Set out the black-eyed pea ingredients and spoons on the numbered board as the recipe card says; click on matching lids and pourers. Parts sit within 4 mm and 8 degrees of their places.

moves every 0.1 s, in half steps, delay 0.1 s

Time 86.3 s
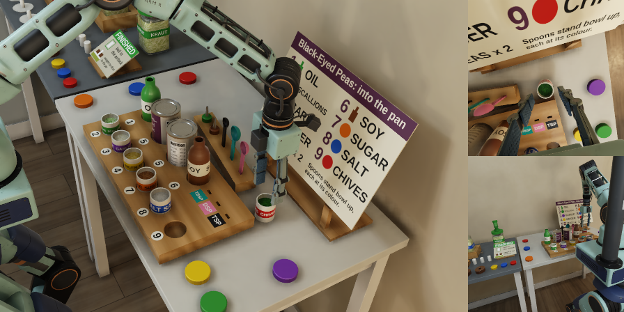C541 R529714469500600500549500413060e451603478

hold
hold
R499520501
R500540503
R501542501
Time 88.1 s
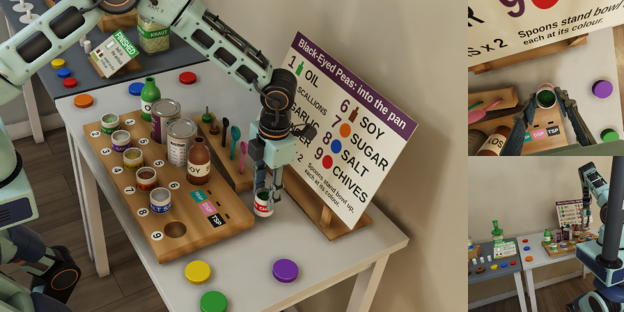C541 R525715468500600500549500413045e449601478

R420478467e449440489
R403492462e445440485
R399498460e446446481
R393500457e445450477
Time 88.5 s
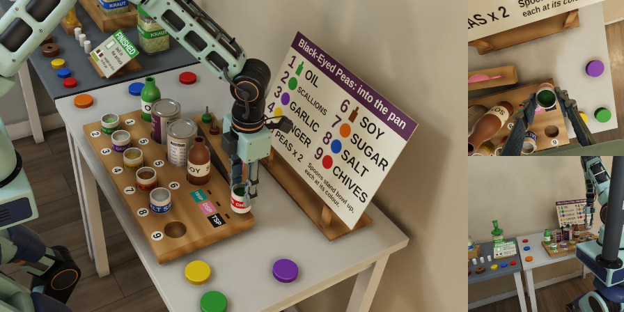C541 R505712460501600500549500413045e437588475

R396500457e445454474
R401500459e447458474
R410500463e453466476
R435500472
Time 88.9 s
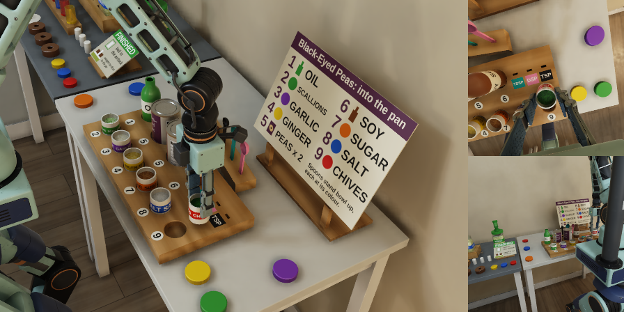C541 R486712452501600500549500413045e425578469

R457500484
R480500492
hold
hold
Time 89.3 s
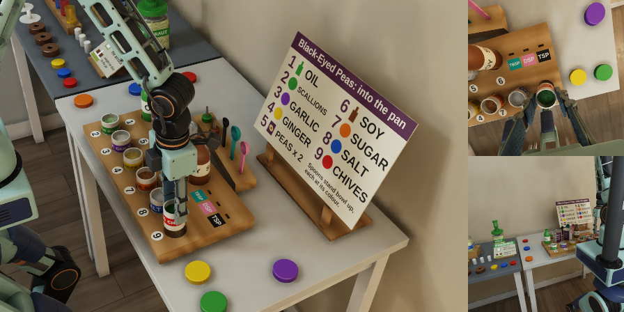C541 R478712448500600500549500413045e422576467

hold
R500498500
hold
hold
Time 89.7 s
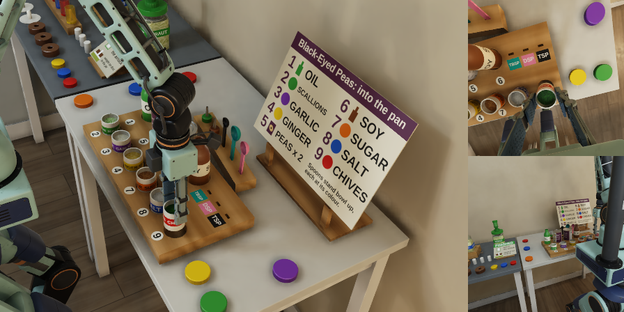C541 R478712448500600500549500413045e422576467

hold
R501516501
R501532504
R503532503
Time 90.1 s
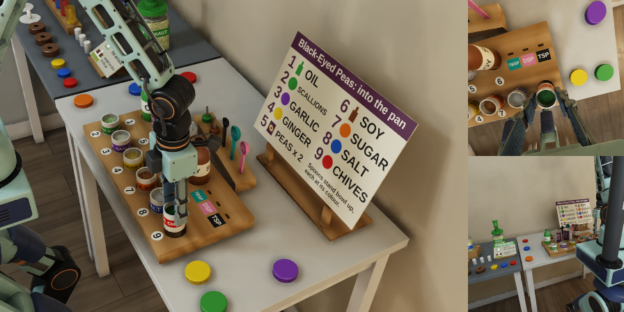C541 R478716449500600500549500413045e425578468

R501522501
R500518500
R500518500
R500512500
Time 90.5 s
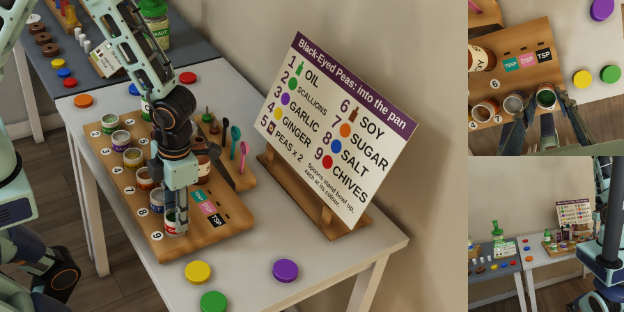C541 R478720449500600500549500413045e428580468

R500506500
R499504501
R500504500500500500515
hold
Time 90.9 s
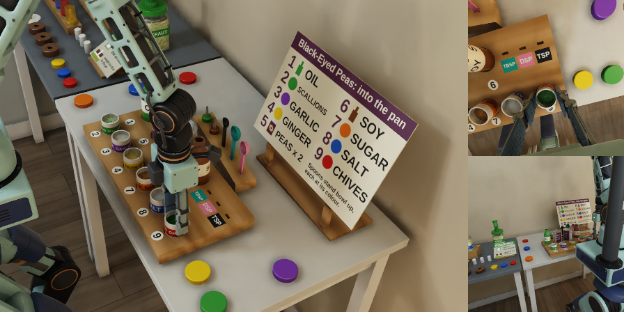C541 R478721449500600500549500413045e429580468

hold
hold
hold
hold
R500480500
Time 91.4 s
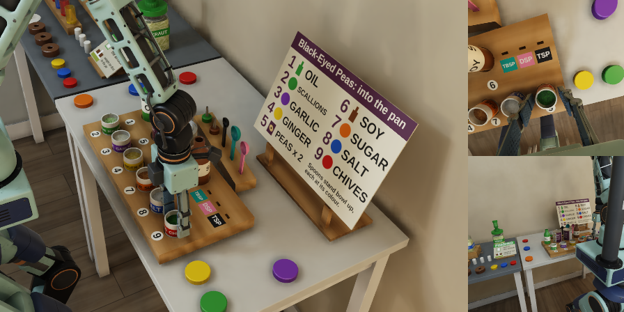C541 R478722449500600500549500413060e429581468

R500458500
R500434503500498500500
R503422508500492500478
R513426527500480500500
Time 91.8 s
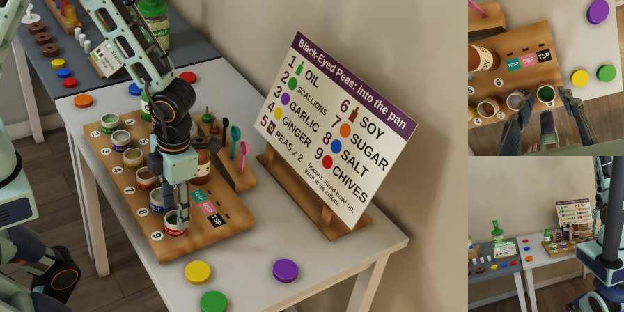C541 R478709450500600500551500414060e419575467

R526438548500466500500
R536452566499454501500
R539460577499444501500
R541462582500440500500
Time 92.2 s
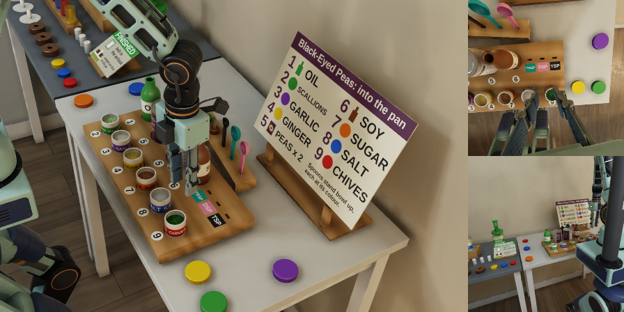C541 R484698461500600500572500431038e415574468

R543464582500442500500
R543470582500442500500e517512528
R541480582501442499500
R542490583501442499500
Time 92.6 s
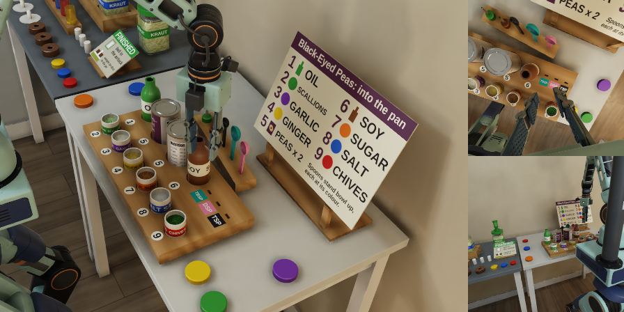C541 R494691479500600499595500469038e419576473

R543496582500442500500
R543504582501442501500
R542510580503442500500
R539514572501446499500
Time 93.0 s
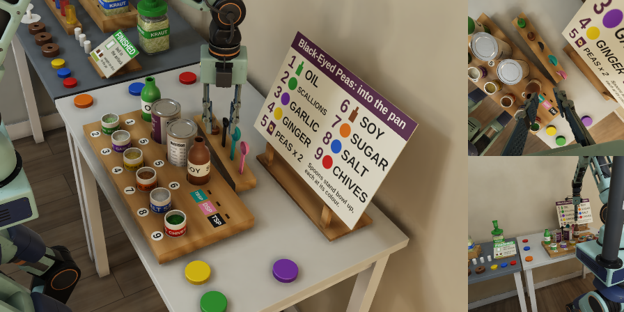C541 R503691497499600499599501513038e428583479

R535518567501452499500
R526516551501466499500
R517510534501476499500
R509504514
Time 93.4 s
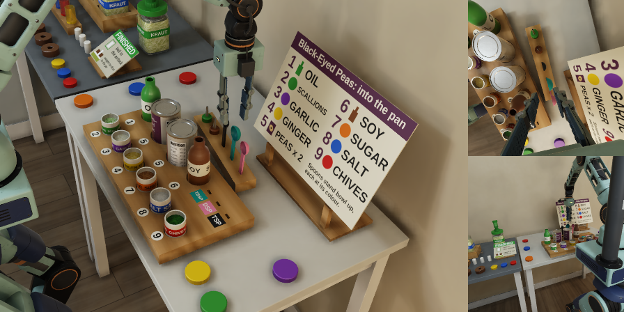C541 R509694510499600499590501544038e434589483

hold
R500500500501500499500
hold
hold
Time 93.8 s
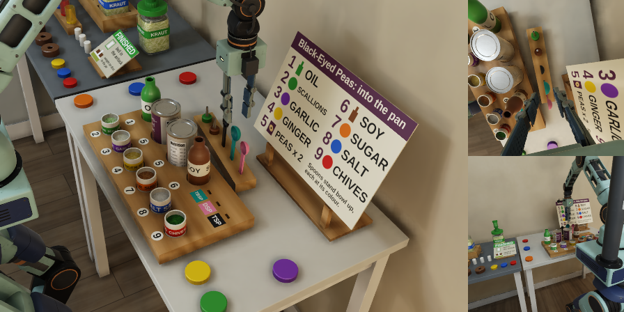C541 R510695511500600500588500547038e434589483

hold
R499508499500504500500
R499516499500508500500
R497518500500510500500
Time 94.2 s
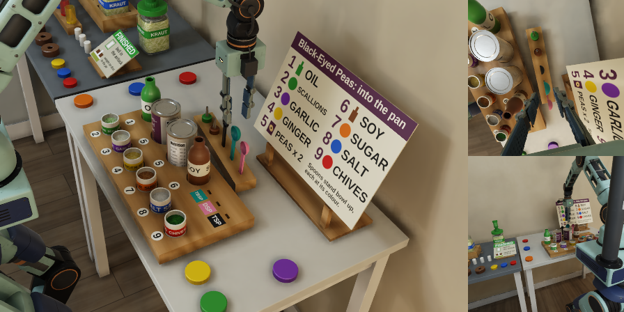C541 R510697511500600500590500544038e435589483

R499518501500510500500
R499518501500506500500
R500520500
R500522500
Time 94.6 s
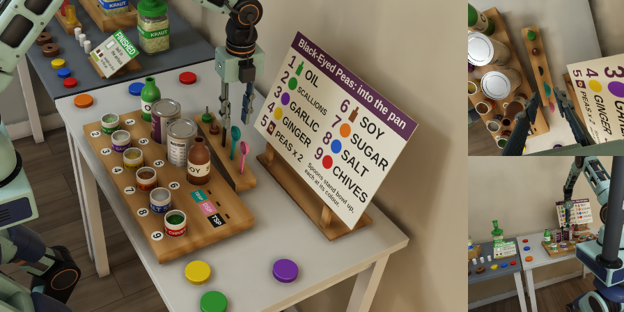C541 R510700511500600500592500540038e435590484

R500526500
R500528500
R500528500
R500528500
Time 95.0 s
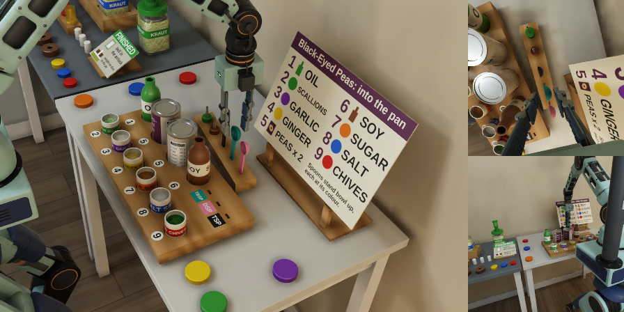C541 R510707511500600500592500540038e437592485

R500526500500502500471
R500520500
R500512500500500500500
hold
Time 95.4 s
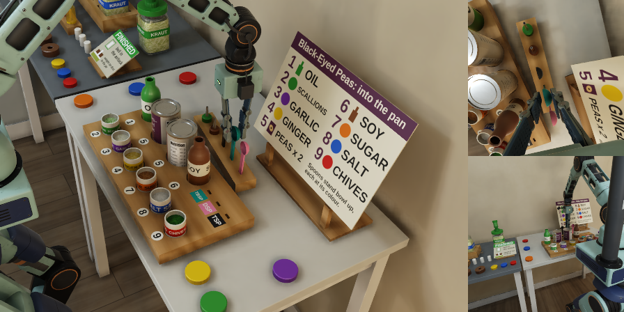C541 R510711511500600500592500539015e439594486

hold
hold
R500484500500500500494e490496504
R500466500
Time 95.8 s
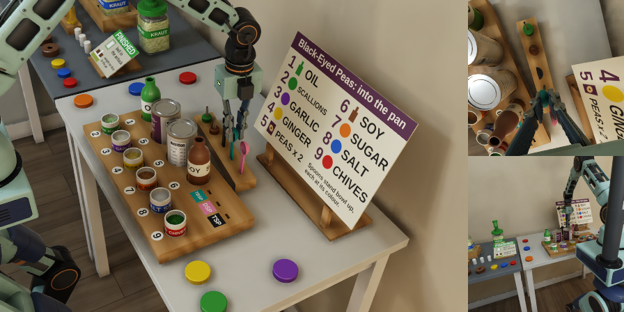C541 R510708511500600500592500540014e438594486

R499444499
R499430496
R496434484500498500500
R490448470
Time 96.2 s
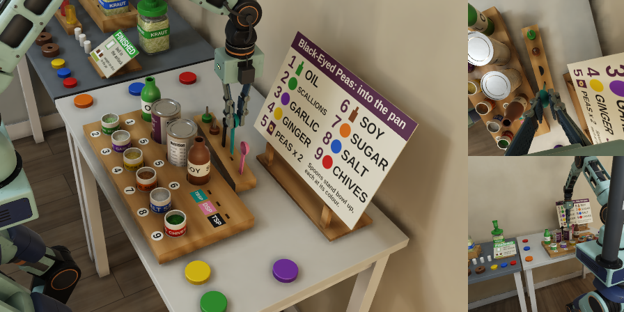C541 R509696509500600500592500540014e433588483

R482470449500496500500
R475482428500492500500
R469494414499490501500
R468502413499492501500
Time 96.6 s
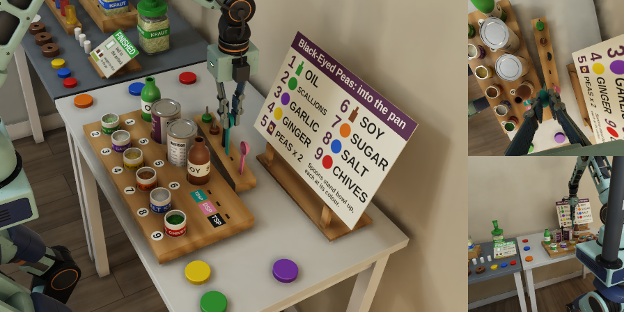C541 R503691492500600500589500545014e427581475

R472518423499492501500
R478530437499494501500
R485532455499496501500
R491524472
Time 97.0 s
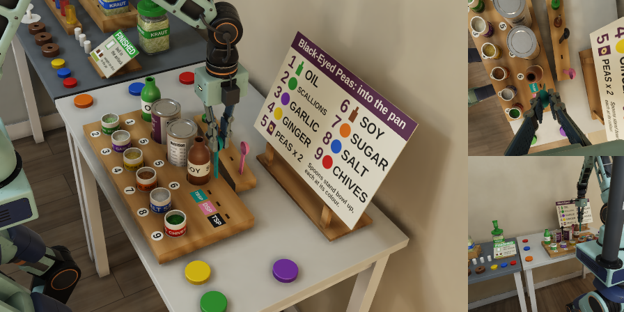C541 R499696481500600500587500549014e426579470

R496512487
hold
hold
hold
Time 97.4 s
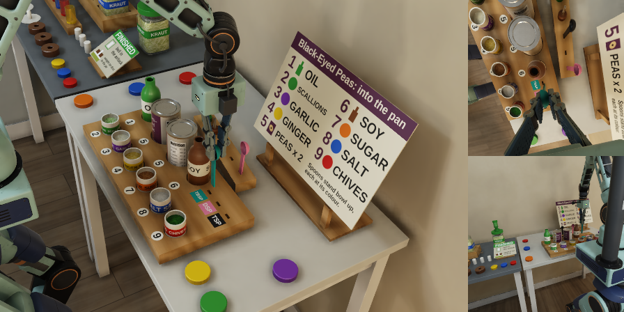C541 R498698479500600500587500549014e426579469

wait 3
R492512500
R486522500
R489524500
R497518500500502500500
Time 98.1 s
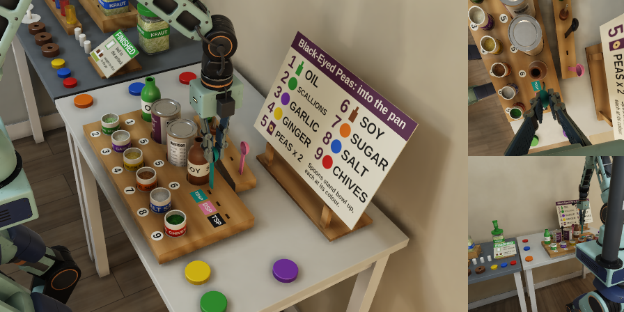C541 R497701479500600500587500549014e426579469

R500516500
R500514500
R500516500
R500520500
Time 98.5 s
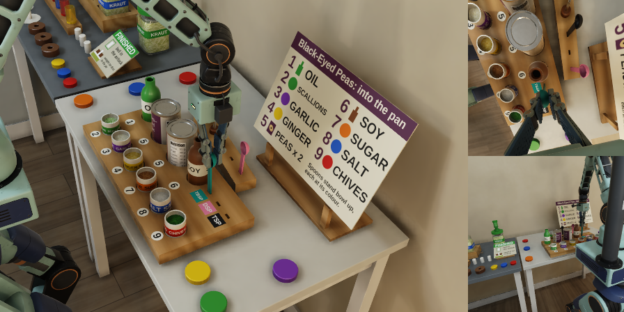C541 R496705479499600500588501548014e428580470

R500522500
R500518500
R501512499
R501508499
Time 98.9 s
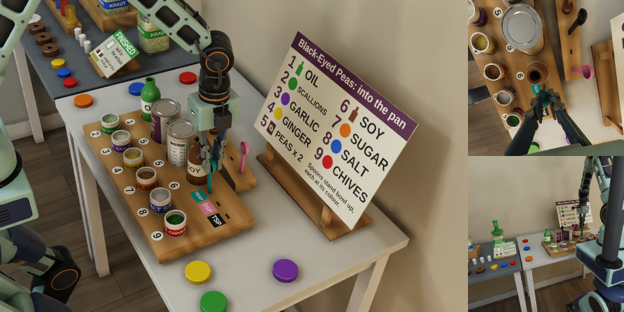C541 R496709479499600500588501548014e430582471

hold
hold
R501500501501500499524
hold
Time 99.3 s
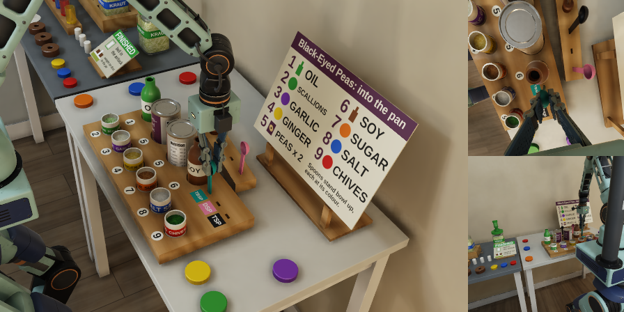C541 R496709479499600500588501548014e430582471

hold
hold
hold
hold
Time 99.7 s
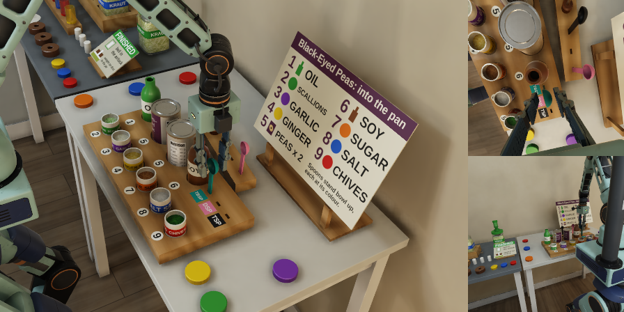C541 R497709479500600500588500548038e430582470

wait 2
R499480499
R500458500e477486503
R504440507e475484503
R514438517499502501497
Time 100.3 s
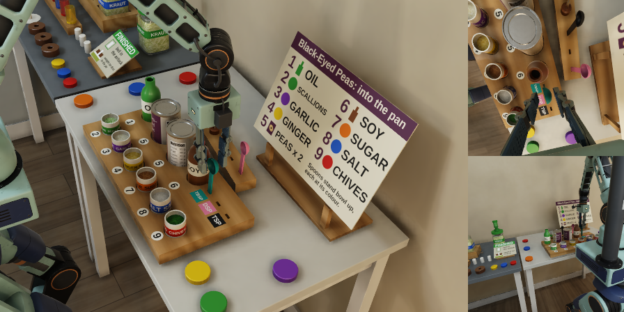C541 R497703479500600501588500548038e426579470

R534456534499506501500
R553480555500508500500
R562498566500508500500
R563504567500510500500
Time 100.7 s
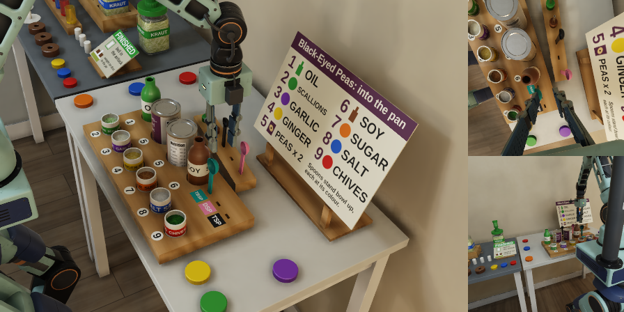C541 R505695488500600500590500544035e431583475

R550508555500508500500
R533508535
R516504515501502499500
hold
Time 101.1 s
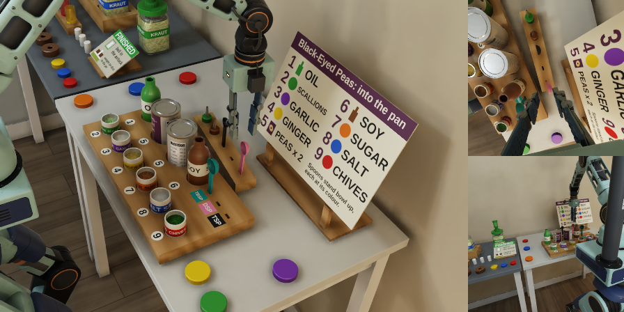C541 R515697498499600500592501540035e437590480

hold
hold
hold
R499520496
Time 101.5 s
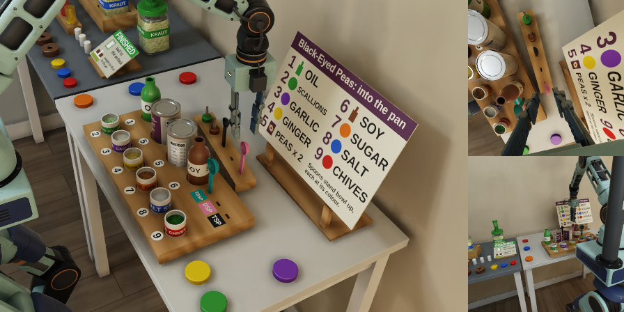C541 R515697498500600500592500540035e437590479

R497542494
R499548496500498500500
R500540500
R500538500
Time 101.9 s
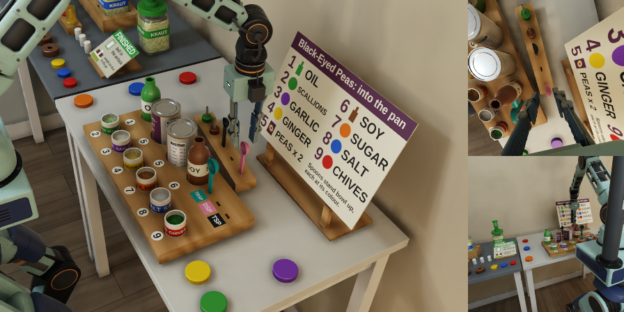C541 R515706498500600500591500540035e440592480

R500536500500500500472
R500526500
R500514500
R500506500
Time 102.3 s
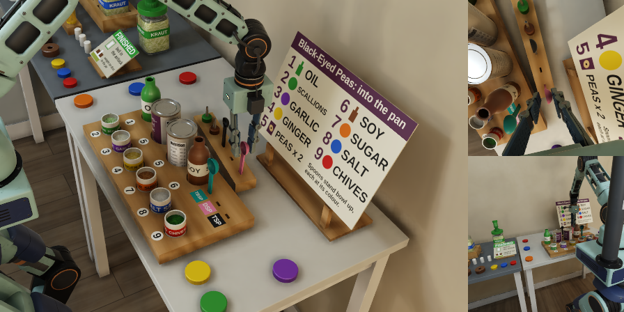C541 R514711498500600500591500540017e442594481

hold
hold
R500480500
R500458500
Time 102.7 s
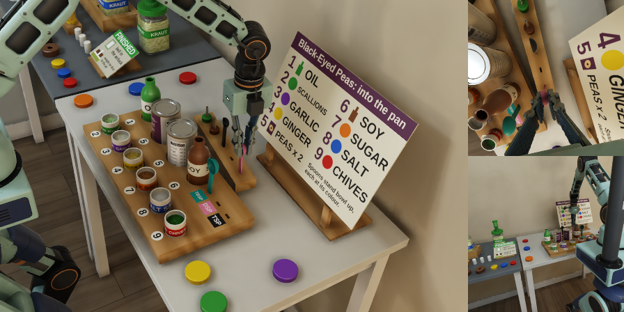C541 R514711498500600500591500540012e441594480

R500432497
R501426490e473476493
R503438472500498500500
R502466452500496500500
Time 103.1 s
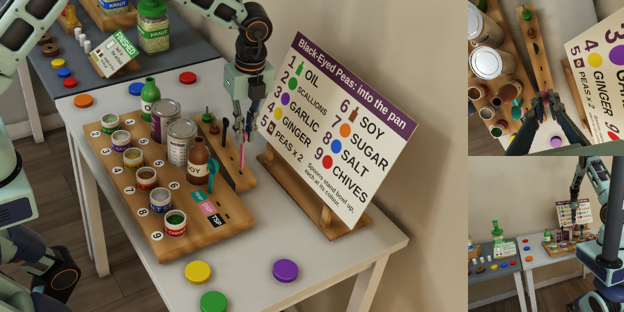C541 R515697496500600500591499541012e436589478

R495488422500494500500
R479502407500490500500
R459508413499490501500
R450514428499492501500
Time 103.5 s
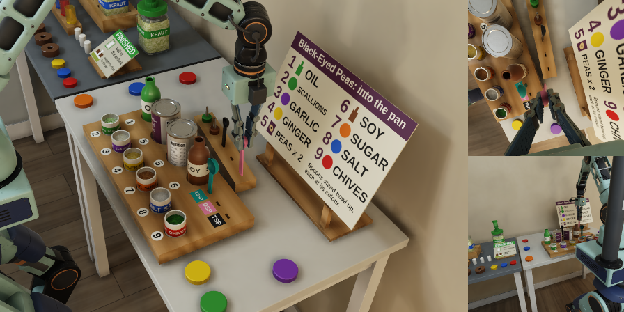C541 R510695477500600501589500547012e433583470

R456520454499494501500
R471522475
R486516489499498501500
hold
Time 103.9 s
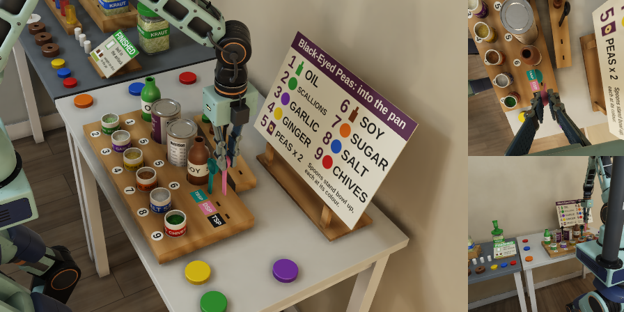C541 R503699470500600500587500549012e430581467

hold
hold
hold
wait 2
R493512499500502500500
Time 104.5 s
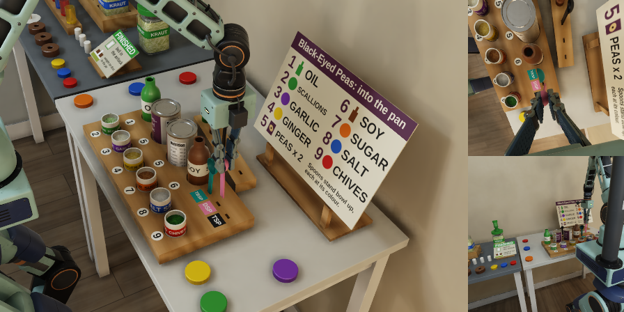C541 R503699470500600500587500549012e430581467

R484524496
R489524497
R496518499500502500500
R501514501
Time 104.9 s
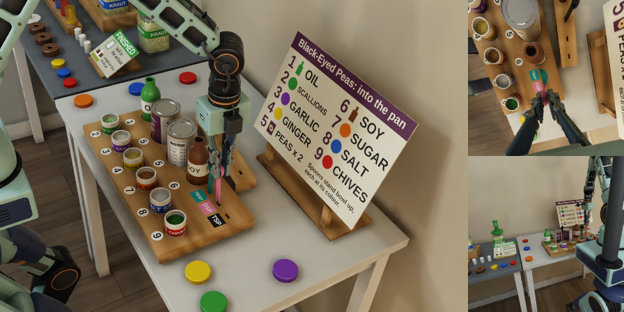C541 R501704469500600500588500548012e430581467

R501514501
R500516500
R500520500
R500520500
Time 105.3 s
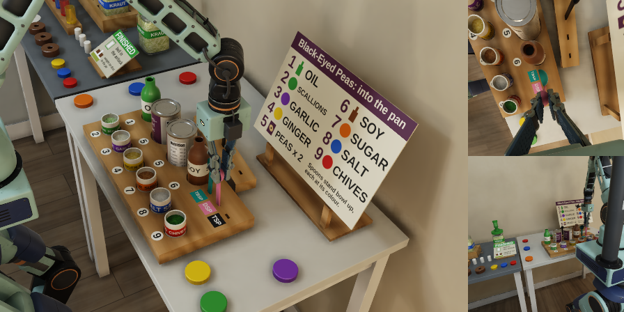C541 R501708469499600500588500548012e432582467

R500520500
R500514500
R500508500
hold
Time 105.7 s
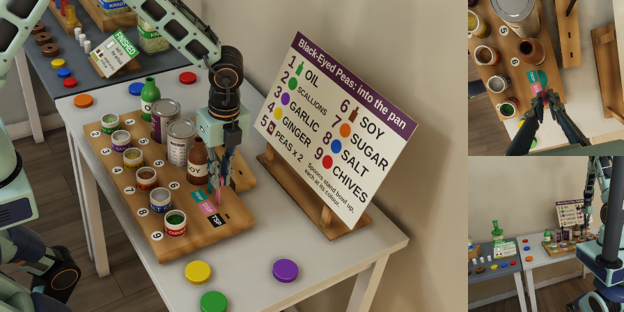C541 R501710469500600500588500548012e434584467

hold
R500502500500500500524
hold
hold
hold
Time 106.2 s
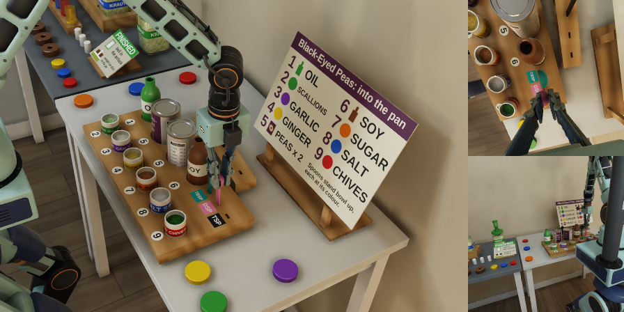C541 R501711469500600500588500548023e434584467

hold
hold
hold
hold
R500480500
